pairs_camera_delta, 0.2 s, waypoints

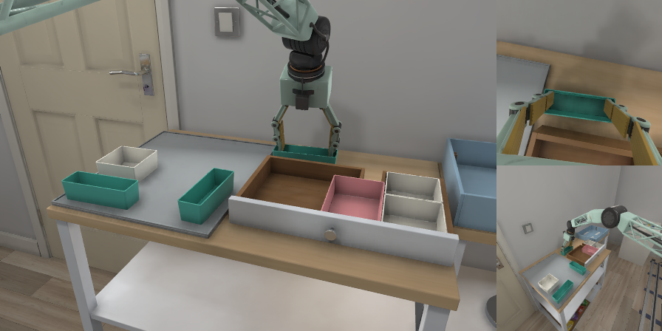R 164 -53 1125, 10 73 67, 96 12 -27, 129. Base. Camera 493, -1 -90 -43

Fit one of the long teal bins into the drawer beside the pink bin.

position x=+0 y=+2 z=+1 rotation rx=+0.0 ry=+0.4 rz=+0.1 grip=+26
